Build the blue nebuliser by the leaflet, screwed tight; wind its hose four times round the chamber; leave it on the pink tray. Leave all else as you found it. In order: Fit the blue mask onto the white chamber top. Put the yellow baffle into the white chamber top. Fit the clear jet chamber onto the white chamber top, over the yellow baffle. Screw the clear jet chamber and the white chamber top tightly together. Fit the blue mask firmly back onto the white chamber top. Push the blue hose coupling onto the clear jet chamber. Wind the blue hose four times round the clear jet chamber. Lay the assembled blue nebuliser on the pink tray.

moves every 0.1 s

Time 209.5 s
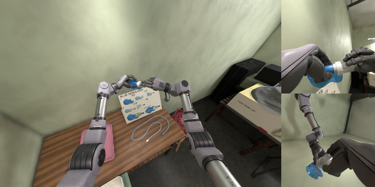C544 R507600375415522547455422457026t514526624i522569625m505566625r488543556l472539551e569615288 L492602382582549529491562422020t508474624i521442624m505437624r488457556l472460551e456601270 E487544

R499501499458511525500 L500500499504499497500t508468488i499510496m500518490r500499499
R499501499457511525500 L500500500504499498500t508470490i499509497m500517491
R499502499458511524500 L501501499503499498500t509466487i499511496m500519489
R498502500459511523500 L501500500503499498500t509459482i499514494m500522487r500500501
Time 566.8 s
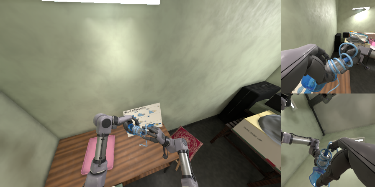C540 R506645319404503527496400498096t515490623i526604625m505605626r489540566l473538559e557650232 L491643327555580476442516420036t515481624i523425625m505436625r488457555l472460550e450646249 E506540

R493500500500504500500
R493500499500503500500
hold
hold
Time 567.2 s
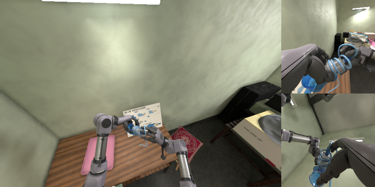C540 R504645319405503531496400498095t516491624i525601626m505602626r489540566l473538559e555651230 L491643327555580476442516420036t515481624i523425625m505436625r488457555l472460550e450646249 E506540

hold
R501498499499500497500t499502500m500499500
R502496499497500493500t499506500i500496500m500495500
R502496498496500492500i499493500m500492500
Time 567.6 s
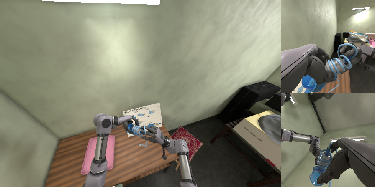C540 R505644319405510531490401500088t515496624i525598626m505599625r489540566l473538559e555652229 L491643327555580476442516420036t515481624i523425625m505436625r488457555l472460550e450646249 E506540

R502496498496500492500t500505500m500496500
R502495498496500492500t500505500m500495500
R502495499496500492500t500505500i500497500m500495500
R501495499496500493500t500505500i500497500
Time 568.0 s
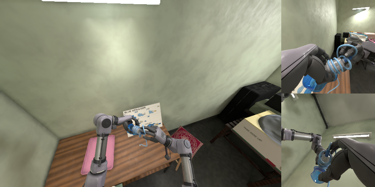C540 R506643318407522530479402506075t515502624i525592626m505592625r489540566l473538559e555653226 L491643327555580476442516420036t515481624i523425625m505436625r488457555l472460550e450646249 E506540

R501495499496500492500t500505500i500497500m500495500
R500495499496501492500t500504500i500497500m500496500
R500495499497501492500t500503500
R500495498497500492500i500497500
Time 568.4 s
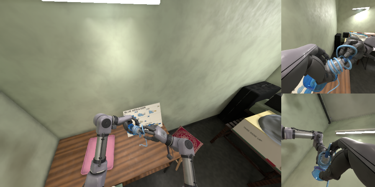C540 R506642318410534529468406511067t515506624i524589626m505588626r489540566l473538559e554654224 L491643327555580476442516420036t515481624i523425625m505436625r488457555l472460550e450646249 E506540

R500495499497500493500t500503500i500501500m500498500
R500497500497500496500t500511500i500497500m500494499r500500498l500500499
R500499500t500499500i500499499m500500499r500499500l500500501
Rt500497500i500498499m500502500l500500501
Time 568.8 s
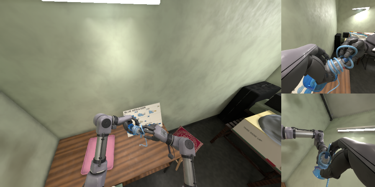C540 R506641318412539528463408514060t515510624i524586625m505585625r489540566l473537560e554654224 L491643327555580476442516420036t514481624i523425625m505436625r488457555l472460550e450646249 E506540

Rr500500501
hold
Rt500501500i500499500m500499500l500500499
R500497499500501499500t500503500i500498500
R499493499499501498500t500509500i500495500m500496500r500500498l500500498
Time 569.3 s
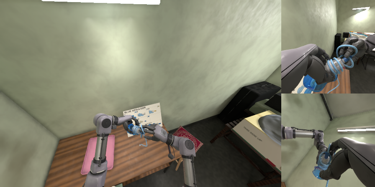C540 R506640317413540528463408515061t515509624i524585625m505586625r489540566l473538559e553654224 L491643327555580476442516420036t514481624i523425625m505436625r488457555l472460550e450646249 E506540

R498491498t500503500i500496500m500497500r500500499l500500501
R497491498501499501500t500504500i500495500m500495500r500500501l500500501
R497493498t500502500m500495500r500500501
Rt500508500i500497500m500497500r500500499l500500499 Lt502485498
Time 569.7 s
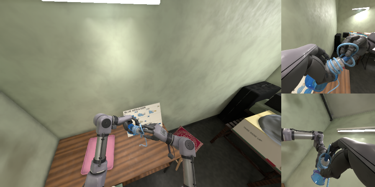C540 R505637317412539528463408514050t515514624i523578625m505580625r489540566l473538560e552654224 L491643327555580475442516421036t514482624i523426625m505435626r488457555l472460550e450646249 E506540

Rt500501500i500499500r500501500l500500499 Lt502482497i499510499m500509497
Rt500503500i500498500m500498500r500500501 Lt502480496i499511498m500510496
Rt500498500i500502500m500499500r500500501 Lt502476495i499512498m500511496
Rt500498500l500500501 Li499512498m500511495
